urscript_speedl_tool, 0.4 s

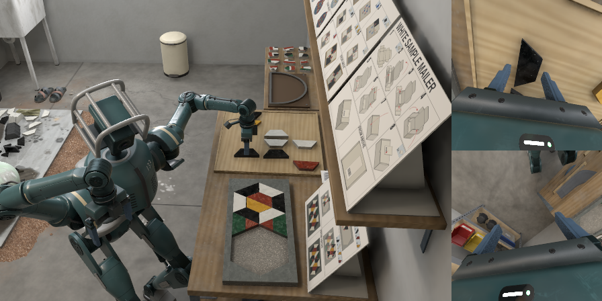R -347 970 895, 0 100 0, 61 0 79, 110. L 61 1237 1609, 0 100 1, 5 -1 100, 63. Base. Camera 2130, -2 61 79, 100 3 0

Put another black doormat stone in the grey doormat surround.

speedl(in_tool([0.000, 0.000, 0.000, 0.00, 0.00, 0.00]), a=5) # right
rq_move(0) # right
speedl(in_tool([-0.001, 0.005, 0.005, 0.01, 0.00, -0.01]), a=5) # left
rq_move(108) # left
set_base([0.000, 0.000, 0.000])
